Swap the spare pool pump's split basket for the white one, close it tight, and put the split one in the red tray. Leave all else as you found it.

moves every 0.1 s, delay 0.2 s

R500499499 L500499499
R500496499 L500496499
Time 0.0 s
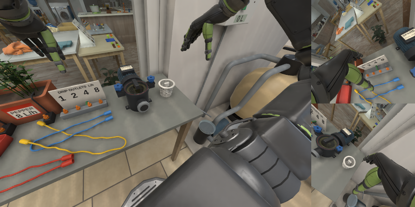C546 R539536360500600500443500582096t515488623i521606624m504606625r487607622l472604602e606532309 L422538340500600500557500418096t515512623i521394624m504394625r487393622l472396602e401521258 E465545

R499489499e500491500 L499490499e500491500
R499481498e500483501 L499482498e500482500
R499475498e500478500 L499476498e501477500
R499474499e500476498 L499474498e503477501
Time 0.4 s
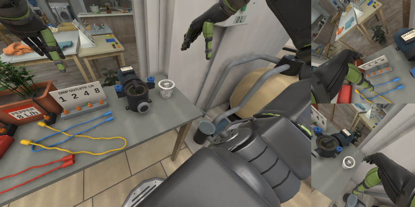C546 R538536360500600500443500582096t515488623i521606624m504606625r487607622l472604602e606531309 L422538340500600500557500418096t515512623i521394624m504394625r487393622l472396602e401520258 E465545

R500476499e500478499 L500475499e502479501
R500479499e500481500 L500479499e501480501
R500481499e501483501 L500482499e500481500
R499486499e501489503 L499487499e498484500
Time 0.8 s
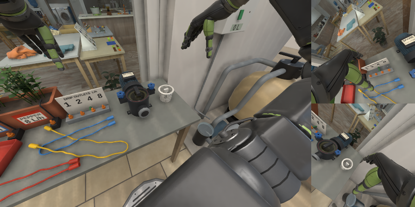C546 R539534360500600500443500582096t515488623i521606624m504606625r487607622l472604602e606530309 L422536341500600500557500418096t515512623i521394624m504394625r487393622l472396602e402520258 E465545

R499494498 L499494498
hold
hold
hold
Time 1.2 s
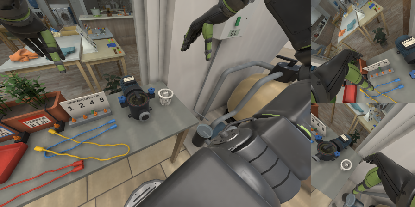C546 R538536360500600500443500582096t515488623i521606624m504606625r487607622l472604602e606532309 L422538340500600500557500418096t515512623i521394624m504394625r487393622l472396602e401521258 E465545

hold
B500498499
B499491494
B498479487
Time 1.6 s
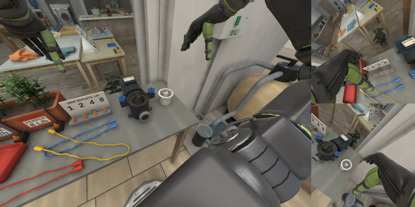C546 R538536360500600500443500582096t515488623i521606624m504606625r487607622l472604602e606532309 L422538340500600500557500418096t515512623i521394624m504394625r487393622l472396602e401521258 E465545

B497467480
B496457474
B495452470
B495451469
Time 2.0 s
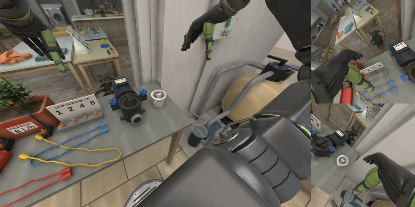C546 R539536360501600500443500582096t515488623i521606624m504606625r487607622l472604602e604532309 L423538341500600500557500417096t515512623i521394624m504394625r487393622l472396602e399520256 E465545

B496454471
B496460475
B497469481
L497499497 B498481488
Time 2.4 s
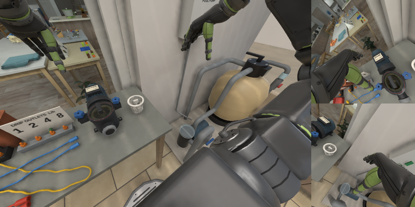C546 R538536359500600500443500582096t515488623i521606624m504606625r487607622l472604602e603531308 L422538340499600500557500418096t515512623i521394624m504394625r487393622l472396602e398520255 E465545

hold
hold
hold
hold
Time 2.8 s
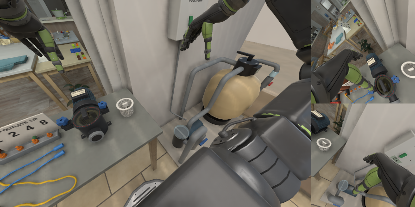C546 R538536359501600500443500582096t515488623i521606624m504606625r487607622l472604602e606531309 L421538340500600500557500418096t515512623i521394624m504394625r487393622l472396602e400521257 E465545

hold
hold
hold
hold
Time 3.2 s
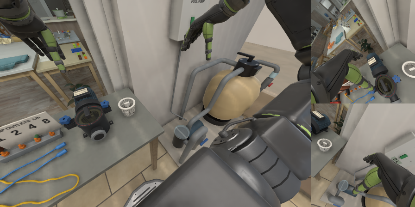C546 R539536360500600500443500582096t515488623i521606624m504606625r487607622l472604602e606532309 L423538341500600500557500417096t515512623i521394624m504394625r487393622l472396602e401520258 E465545

hold
hold
E504500
E521500
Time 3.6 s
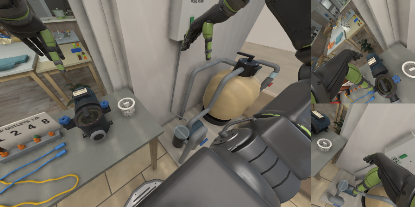C546 R538536360500600500443500582096t515488623i521606624m504606625r487607622l472604602e606532309 L422538340500600500557500418096t515512623i521394624m504394625r487393622l472396602e401520258 E465545

E550501
E584501
E614502
E633502
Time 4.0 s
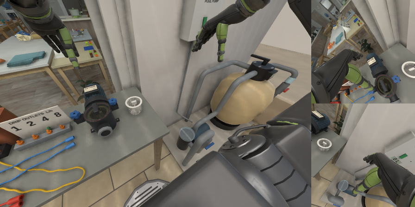C546 R560536351500600500458500591096t515488623i521606624m504606625r487607622l472604602e617532290 L442538352500600500541500409096t515512623i521394624m504394625r487393622l472396602e407520275 E475545

E639502
E632502
E611501
E579501
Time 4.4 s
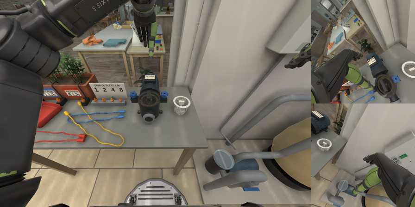C546 R614536299500600500515500599096t515488623i521606624m504606625r487607622l472604602e628532216 L516538365500600500484500401096t515512623i521394624m504394625r487393622l472396602e444520319 E508546

hold
hold
hold
hold
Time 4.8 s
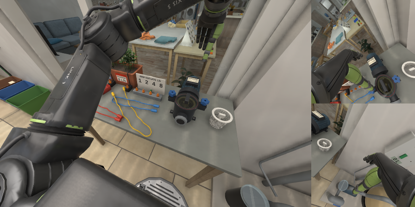C546 R627536266500600500541500591096t515488623i521606624m504606625r487607622l472604602e619531182 L550538355500600500459500409096t515512623i521394624m504394625r487393622l472396602e469520331 E524546

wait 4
Li501500500r500505501
Lm501500500r500528499l501515506
Li502500500m502500500r501560478l505546502
Lr502557452l507562477
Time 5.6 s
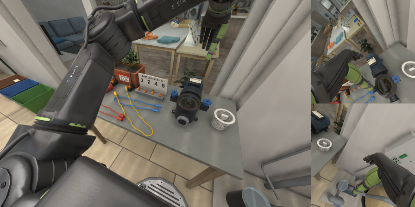C546 R627536265500600500541500591096t515488623i521606624m504606625r487607622l472604602e618531181 L551538355500600500458500409096t515512623i522395624m504394625r487397622l472396603e470520331 E524546

Lr505531448l505545454
Ll503516459
Lr500500490l501501482
Lr500500498l501499495
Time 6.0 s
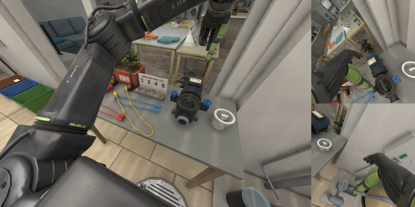C546 R627536265500600500541500591096t515488623i521606624m504606625r487607622l472604602e618531181 L551538355500600500458500409096t515512623i523394624m506394625r490460571l478463572e470520331 E524546

hold
Ri501500500r500495501 Ll500499497
Rm501500500r500472499l501485506 Ll500500498
Ri502500500m502500500r501440477l505454502
Rr502443452l507438477
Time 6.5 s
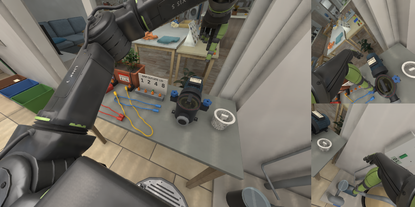C546 R627536265500600500541500591096t515488623i522605624m504606625r487603622l472604603e618531181 L551538355500600500458500409096t515512623i523394624m506394625r490460566l479461560e470520331 E524546

Rr505469449l506455454
Rr502493473l504484459
Rr500500492
Rr500501496l501500495
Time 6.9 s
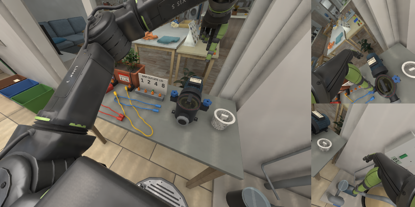C546 R627536265500600500541500591096t515488623i523605624m506606625r490540572l478537572e618531181 L551538355500600500458500409096t515512623i523394624m506394625r490460566l479461560e470520331 E524546

Rl501500498
Rr500500498 L500500499499500499500
Rr500500499 L502501498498500497500
L504503496496500495500e498501501
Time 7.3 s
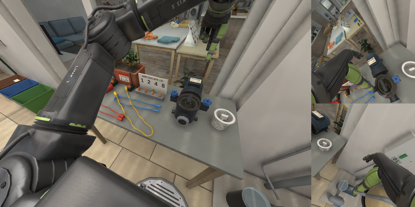C546 R627536265500600500541500591096t515488623i523606624m506606625r490540567l479538560e618531181 L551538355500600500458500409096t515512623i523394624m506394625r490460566l478461560e470520331 E524546

L506506495494499492500e496501502
L509507493491499490500e495503503
L511508492488499488500e494506504
L513508490486498486500e493506504
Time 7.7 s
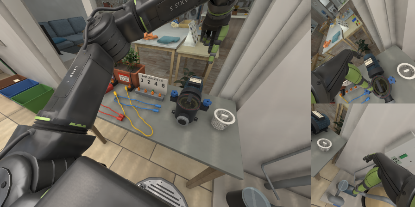C546 R627536265500600500541500591096t515488623i523606624m506606625r490540566l479539560e618531181 L555540353509599493459497409096t515512623i523394624m506394625r490460566l479461560e468521332 E524546

L515507487483496484500e491506504
L515505485480495482500e490507505
L515503484476494481500e488508505
L515499483472492479500e486508505
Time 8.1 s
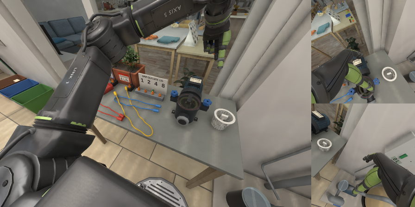C546 R627536265500600500541500591096t515488623i523606624m506606625r490540566l479539560e618532181 L562543347531590471460484410096t515512623i523394624m506394625r490460566l479461560e464524334 E524546

L515493484469489478500e486509505
L514487485464488478500e486510505
L512481486459486478500e485508504
L509473491456485478500e485506503
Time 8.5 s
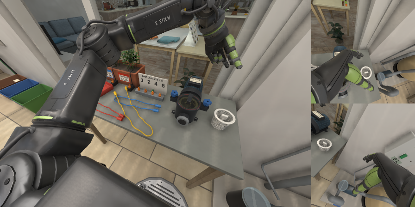C546 R627536265500600500541500591096t515488623i523606624m506606625r490540566l479539560e618531181 L571541339561556444463457418096t515512623i523394624m506394625r490460566l479461560e458528336 E524546

L506466496452484479500e486507503
L503460501447483479500e486505502
L499455507443483480500e488503501
L494455513441485481500e488501500
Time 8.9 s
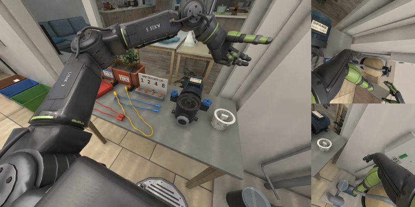C546 R627536265500600500541500591096t515488623i523606624m506606625r490540566l479539560e619532181 L576524336584482449458418461096t515512623i523394624m506394625r490460566l479461560e452531337 E524546

L491457516440487482500e490498499
L488461519440489483500e491495498
L486467520440492483500
L484473522439493483500
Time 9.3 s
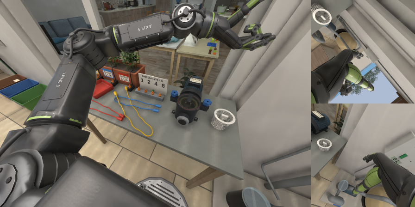C546 R627536265500600500541500591096t515488623i523606624m506606625r490540566l479539560e619532181 L574506344580440499441421518096t515512623i523394624m506394625r490460566l479461560e447529337 E524546

L483482521440494484500
L482489520440495483500
L481497520440494482500e493494497
L480505519440494482500e493492496
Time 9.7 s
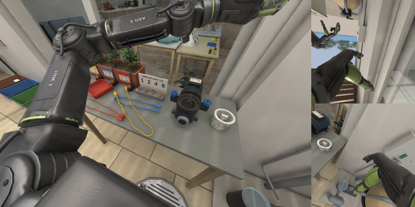C546 R627536265500600500541500591096t515488623i523606624m506606625r490540566l479539560e619532181 L567496356563452561424478561096t515512623i523394624m506394625r490460566l479461560e443527336 E524546

L478512516441492482500e492492496
L475520515443490482500e491494496
L472527514445487483500e490496496
L469533513448484485500e490498497
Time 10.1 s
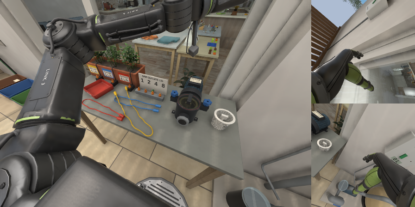C546 R627536265500600500541500591096t515488623i523606624m506606625r490540566l479539560e619532181 L558502365549509587422549539096t515512623i523394624m506394625r490460566l479461560e439524334 E524546

L466535509453482488500e489498497
L464538506458481492500e488501498
L462540503462481496500e488503498
L462540499467482499500e488505499
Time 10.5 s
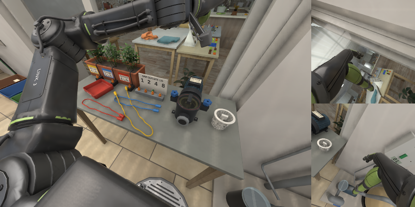C546 R627536265500600500541500591096t515488623i523606624m506606625r490540566l479539560e619532181 L544519370536562570433570473096t515512623i523394624m506394625r490460566l479461560e434524333 E524546

L463536496472484502500e488506499
L464534493474487505500e489506499
L465531490477489507500e489506499
L467527488480490507500e489507499
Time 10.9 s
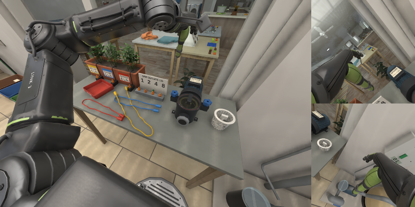C546 R627536265500600500541500591096t515488623i523606624m506606625r490540566l479539560e619532181 L527537368521589540447545428096t515512623i523394624m506394625r490460566l479461560e428526332 E524546

L470523487483493507500
L474519488485495507500
L478514489487496506500
L483511490490497505500
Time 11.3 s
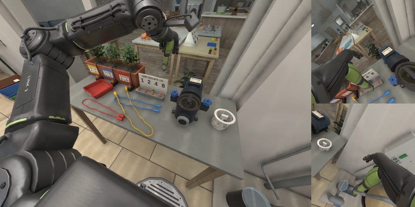C546 R627536265500600500541500591096t515488623i523606624m506606625r490540566l479539560e619532181 L513550362508599515454517413096t515512623i523394624m506394625r490460566l479461560e424529332 E524546

L487507492493498504500
L491504495495498502500
L495501498498499501500
hold
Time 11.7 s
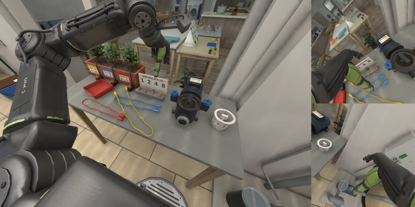C546 R627536265500600500541500591096t515488623i523606624m506606625r490540566l479539560e619532181 L506554358500600501458501409096t515512623i523394624m506394625r490460566l479461560e421530331 E524546

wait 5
L499499500
hold
hold
hold
R500500500500501501500
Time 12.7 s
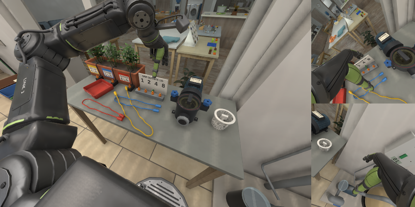C546 R627536265500600500541500591096t515488623i523606624m506606625r490540566l479539560e619532181 L506554357500600500458500409096t515512623i523394624m506394625r490460566l479461560e421530331 E524546

R501503500501501502500
R503506500502502503500
R505509500502503505500e503512499
R505512501502504507500e503514499
R504514503503504508500e505518502
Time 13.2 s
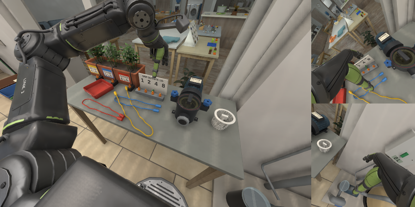C546 R629538265496600502544500590096t515488623i523606624m506606625r490540566l479539560e620536181 L506554357500600500458500409096t515512623i523394624m506394625r490460566l479461560e422530331 E524546

R503516506503504508500e507523505
R502518511503504509500e508524508 L499499500
R499520515503503511500e509525513
R495520520503502511500e508527517
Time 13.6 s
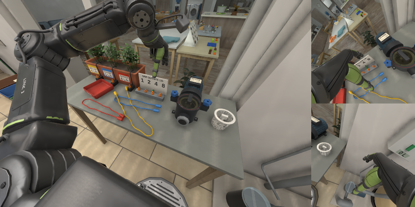C546 R631545267484598507549502587096t515488623i523606624m506606625r490540566l479539560e623545184 L506554357500600500458500409096t515512623i523394624m506394625r490460566l479461560e421530331 E524546

R491520525502501510500e509526523 Le501503501
R486518530501500509500e510523527
R478515537501499509500e510521536
R473513540500497508500e508515538
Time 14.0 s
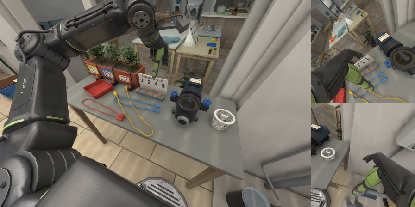C546 R628554276469594511551507586096t515488623i523606624m506606625r490540566l479539560e627556193 L506554357500600500458500409096t515512623i523394624m506394625r490460566l479461560e422530331 E524546

R469509540499496505500e506509540
R464504540499496503500e505503542
R459501539499495500500e503497543
R457497536498495497500e500490546
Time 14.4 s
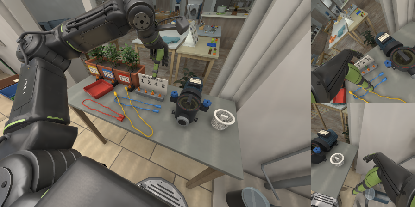C546 R616561294458590509546513588096t515488623i523606624m506606625r490540566l479539560e630561211 L506555357500600500458500409096t515512623i523394624m506394625r490460566l479461560e421531331 E524546

R456494534498495495500e497483546
R457495530498496494500e495479541 Le499500500
R459494526498497492500e492476538
R462493522499497490500e490472534
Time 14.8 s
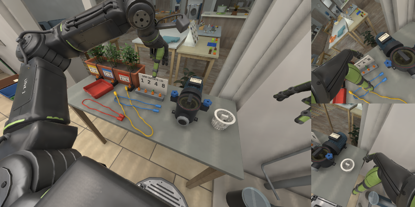C546 R599560310462592502540515590096t515488623i523606624m506606625r490540566l479539560e629554231 L506555357500600500458500409096t515512623i523394624m506394625r490460566l479461560e422531331 E524546

R465493518500498489500e488471530
R470494514500499489500e487471525
R474494512500500488500e486470521
R479494509501501489500e486472517
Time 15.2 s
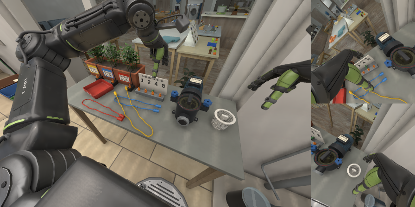C546 R583557320476597499539511592096t515488623i523606624m506606625r490540566l479539560e624541244 L505554357500600500458500409096t515512623i523394624m506394625r490460566l479461560e422530331 E524546

R483495507501501490500e488477513
R488496505501501491500e488479510
R491496504501501493500e490482507
R493497502501500495500e492487505
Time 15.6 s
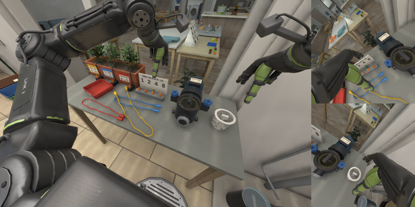C546 R576556324492600499541504591096t515488623i523606624m506606625r490540566l479539560e619530250 L506554357500600500458500409096t515512623i523394624m506394625r490460566l479461560e422530331 E524546

R496498501501500496500e495492503
hold
R500498499
hold
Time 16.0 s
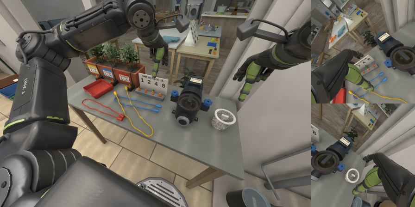C546 R574555326500600500542500591096t515488623i523606624m506606625r490540566l479539560e616526252 L506554357500600500458500409096t515512623i523394624m506394625r490460566l479461560e422530331 E524546

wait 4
R500498498
hold
hold
hold
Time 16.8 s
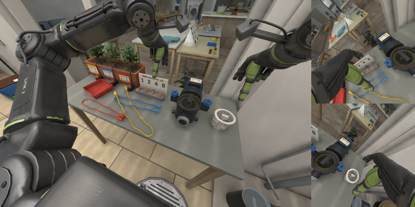C546 R574554325500600500542500591096t515488623i523606624m506606625r490540566l479539560e616526252 L506554357500600500458500409096t515512623i523394624m506394625r490460566l479461560e422530331 E524546

R496503501500508500500t500510501i500486501m500489500 L502501498500508500500t500490501i500514501m500511500
R492509505500518500500t500512501i500485501m500488500 L505504498500517500500t500488501i500515501m500512500
R487515509500528500500t500514501i501488500m500488500 L508508498500527500500t500486501i500512500m500512500
R483520512500535500500t500512500i501489500m500488500e466481531 L510510498500535500500t500488500i501511500m500512500
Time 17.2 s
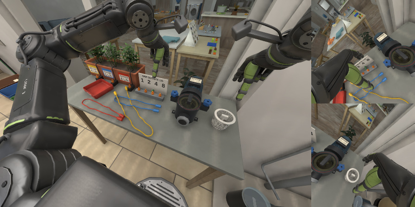C546 R572556327500600500553500585084t515496624i523593626m506597625r490540566l479539560e613525256 L507555357500600500447500415083t515504624i523407626m506403625r490460566l479461560e421532331 E524546

R482523513500539500500t500512500i500488500m500488500e454468529 L511511498500539499500t500488500i501512500m500512500
R483522513501541499500t500512500i500489500m500488500e447467527 L511512497500540499500t500488500i500511500m500512500
R484521512501541499500t500510500i500495500m500494500e447481529 L512512496500541499500t500490500i500505500m500505500
R485519511501538500500t500503500i500497500m500495500e454499530 L513512496501541500500t500497500i500503500m500505500
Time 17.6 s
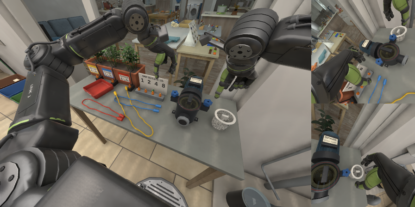C546 R564567333501600499594500535052t515513625i524578625m506581625r490540566l479539560e596514268 L512562356500600499407500463051t515487625i524422625m506419625r490460566l479461560e420540332 E524546

R488516509501530500500t500502500m501496500e464505523 L514512497501541500500t500498500m500504500
R493511505500520500500t500508499i499494499m500494499r500500499l500501499e473502514 L514512497500541500500t500491499i499506499m500506499r500500499l500500499
R497505501500510500500t500502500i500499500m500498500r500499500e485500506 L513512496500541500500t500498500i500501500m500502500l501500500
Ri500501500r500500501 L513511495501541499500i500499500
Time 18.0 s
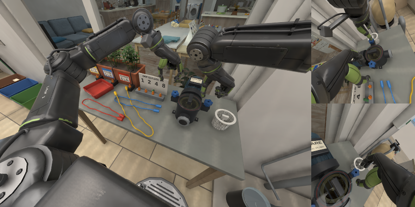C547 R560573337501600499600499496040t515520624i523574625m506575625r490540566l479539559e579513278 L518567354500600499403500525039t515480624i523426625m506425625r490460566l478461559e430545336 E524546

Rr500500501 L513511496501540499500
Rm500501500 L512510497501537500500
L509508497501529500500
L506505497500520500500
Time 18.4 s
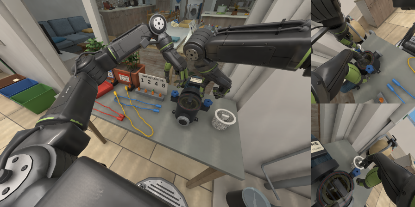C546 R559573337501600500600499495043t515518624i524576625m506576625r490540567l479540559e578513278 L522571354500600499428501569042t515482624i524424625m506424625r490460566l479461559e446549340 E524546

L502502498500510500500
hold
hold
hold
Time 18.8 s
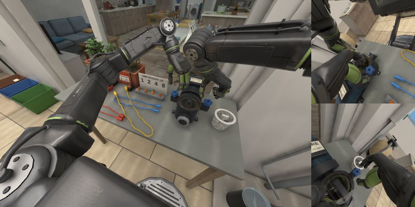C546 R559573337501600500600499495043t515518624i524576625m506576625r490540567l479540559e577513278 L524573353501600499442501582043t515482624i524424625m506424625r490460566l479461559e453549340 E524546

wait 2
R501499499 L501499498
L502499498
R501499499
L501499498
hold
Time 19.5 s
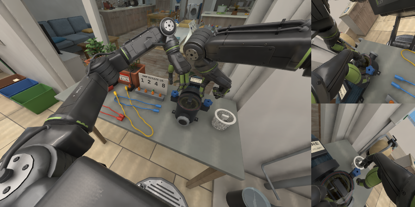C546 R559573337501600500600499495043t515518624i524576625m506576625r490540567l479540559e578513278 L524573353500600499442501582043t515482624i524424625m506424625r490460566l479461559e453549340 E524546

hold
R505506499501500501500 L500506498e500500501
R510513500 L501514498501501501500
R509517500 L502517498
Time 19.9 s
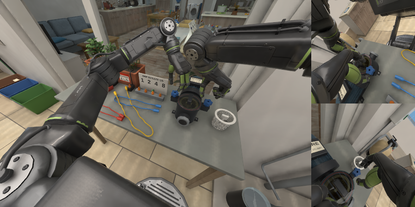C546 R560574337500600500600500495043t515518624i524576625m506576625r490540567l479540559e579514278 L524574353500600499442501582043t515482624i524424625m506424625r490460566l479461559e452549340 E524546

R505517500 L501516498
R501515499 L500513498
R499512499t500506500i500494500m500494500 L500510499t500494500i500506500m500506500
R499508499t500512500i500488500m500488500 L500506499t500488500i500512500m500512500
